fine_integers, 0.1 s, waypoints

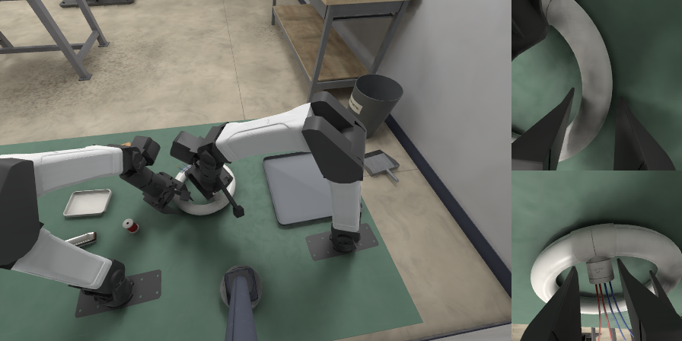R 269 26 37, 29 19 -94, -56 83 0, 44. L 256 126 22, -2 -33 -95, -70 68 -22, 48. Camera -89 -16 635, 57 -13 -81, -22 -98 0
26922,2576,3724,-8146,26732,1418,4400,25638,12650,2174,11187,-27452,4473,4800

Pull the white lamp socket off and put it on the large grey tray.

26924,2576,3725,-8056,26806,1359,4401,25640,12647,2174,11185,-27449,4382,3481
